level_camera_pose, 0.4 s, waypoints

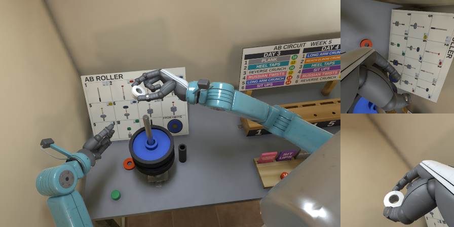R -111 461 456, -93 8 -36, -36 -10 93, 19, tips 15 23 124, 18 69 125, 7 45 63. L -217 588 414, 56 -8 82, 22 -95 -24, 20, tips 15 -23 124, 15 -71 125, 6 -43 74. Base. Camera 1683, -4 78 63, 100 5 0
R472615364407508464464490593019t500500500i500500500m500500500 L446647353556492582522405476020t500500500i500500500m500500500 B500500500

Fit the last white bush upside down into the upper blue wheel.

R480616362417538459454494589005t503526493i501474491 L442664352556515582550415481020m500500499
